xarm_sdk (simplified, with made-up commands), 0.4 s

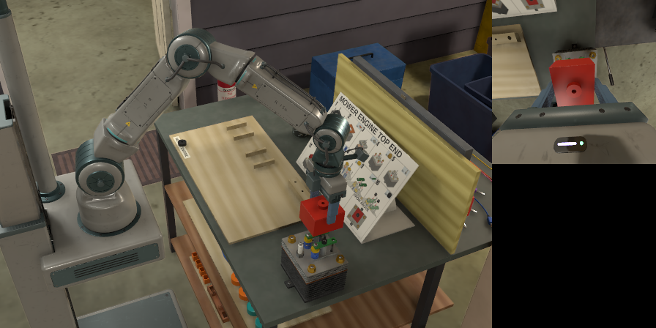R 541 -270 956, -1 0 -100, 2 -100 0, 74. Base. Camera -26 -1170 1926, 29 73 -62, 93 -38 0
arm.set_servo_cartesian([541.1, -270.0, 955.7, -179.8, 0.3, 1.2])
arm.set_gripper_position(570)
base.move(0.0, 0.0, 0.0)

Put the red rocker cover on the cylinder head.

arm.set_servo_cartesian([541.6, -276.1, 949.7, -179.9, -0.1, 1.2])
arm.set_gripper_position(523)
